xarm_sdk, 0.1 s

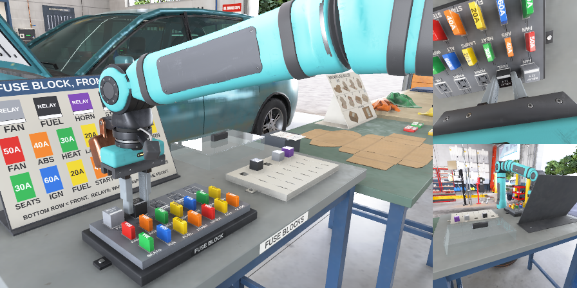R 568 -38 56, 1 0 -100, 18 98 0, 27. Camera 123 389 354, 51 -81 -28, -85 -53 1
arm.set_servo_cartesian([568.4, -38.1, 55.5, -180.0, 0.3, 169.3])
arm.set_gripper_position(205)

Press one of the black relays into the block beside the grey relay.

arm.set_servo_cartesian([569.0, -38.1, 58.0, -179.9, 0.1, 169.4])
arm.set_gripper_position(133)
